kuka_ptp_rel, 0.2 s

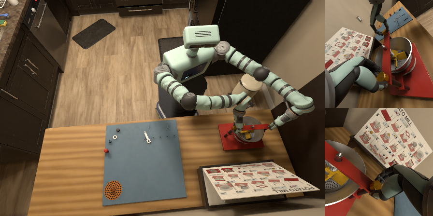R joints 119 27 -89 78 114 -110 139, 564 17 211, 0 0 -100, 88 -48 0, 23, tips 13 21 105, 18 57 105, 4 57 105. L joints 92 41 -42 32 137 -114 -29, 652 223 212, 0 0 -100, -19 98 0, 22, tips 13 -22 104, 18 -57 105, 3 -56 104. Torso joints 228. Base. Camera 665 -517 1207, -38 19 -90, 46 89 -1

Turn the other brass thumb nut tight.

R: PTP_REL {A1 -0.47, A2 0.73, A3 0.65, A4 1.04, A5 -1.17, A6 0.74, A7 -1.69}
R: GRIP(23.7)
R: SET_thumb({thumb_x -1.1, thumb_y -3.4, thumb_z -0.1})
R: SET_index({index_x 0.1, index_y 2.2, index_z 1.4})
R: SET_middle({middle_x -0.1, middle_y 1.7, middle_z -0.5})
L: PTP_REL {A1 -1.59, A2 1.82, A3 -0.12, A4 4.80, A5 -0.98, A6 2.71, A7 3.04}
L: GRIP(21.9)
L: SET_thumb({thumb_x 0.0, thumb_y 4.6, thumb_z 0.2})
L: SET_index({index_x 0.0, index_y -4.7, index_z 1.0})
L: SET_middle({middle_x 0.1, middle_y -0.8, middle_z 0.0})
